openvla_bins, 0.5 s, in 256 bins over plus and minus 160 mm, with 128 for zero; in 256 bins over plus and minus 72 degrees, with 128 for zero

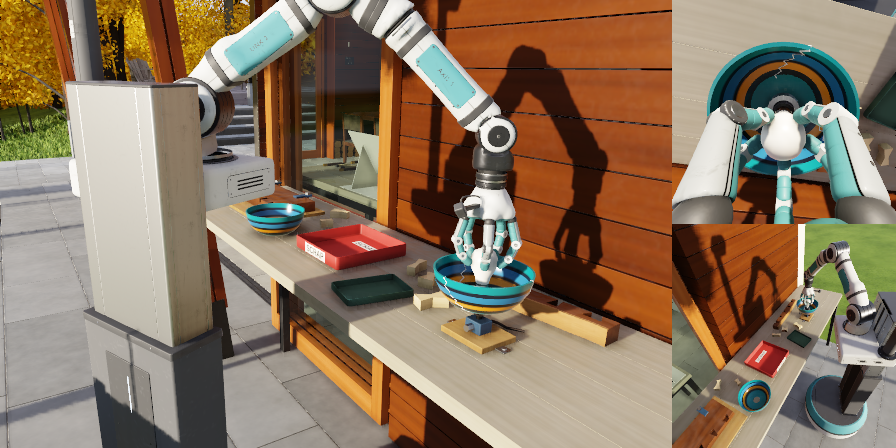R 301 70 1087, -1 96 28, 20 -27 94, 49, tips 0 -32 146, 30 -10 146, 19 26 146, -19 27 147, -31 -11 147. Base. Camera 547, 1 -96 -28

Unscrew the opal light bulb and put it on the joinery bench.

128 126 127 129 37 101 55 128 128 128 128 128 128 128 128 128 127 128 128 128 128 128 128 128 128
